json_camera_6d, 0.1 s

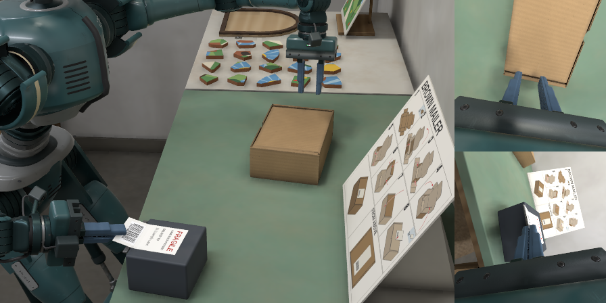R -191 141 1285, 92 2 39, 23 -83 -51, 0. L 194 -148 1716, 0 94 34, -97 -9 24, 30. Base. Camera 814, -1 -88 -47
{"right": {"position": [-0.191, 0.141, 1.285], "rotation": [-0.312, -0.562, 0.766, 0.233, -0.827, -0.512], "gripper": 0.000}, "left": {"position": [0.194, -0.148, 1.716], "rotation": [-0.260, 0.331, -0.907, -0.966, -0.092, 0.244], "gripper": 0.030}, "base": [0.000, 0.000, 0.000]}

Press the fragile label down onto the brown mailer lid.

{"right": {"position": [-0.189, 0.131, 1.280], "rotation": [-0.312, -0.564, 0.764, 0.238, -0.825, -0.512], "gripper": 0.000}, "left": {"position": [0.194, -0.149, 1.716], "rotation": [-0.260, 0.331, -0.907, -0.966, -0.092, 0.244], "gripper": 0.030}, "base": [0.000, 0.000, 0.000]}
